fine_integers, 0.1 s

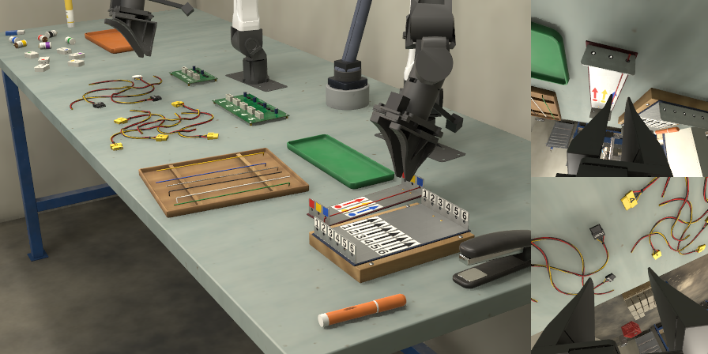R 353 -321 941, 32 19 -93, 20 95 26, 75. L 265 482 871, 51 1 -86, -1 100 1, 20. Camera 1158 1429 1406, -50 -78 -38, -83 55 -3
35267,-32050,94141,3375,28020,3260,7500,26526,48237,87063,-72,26088,111,1960

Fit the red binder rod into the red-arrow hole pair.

35266,-32052,94138,3377,28020,3259,7500,26156,48041,84886,66,26201,-154,1960
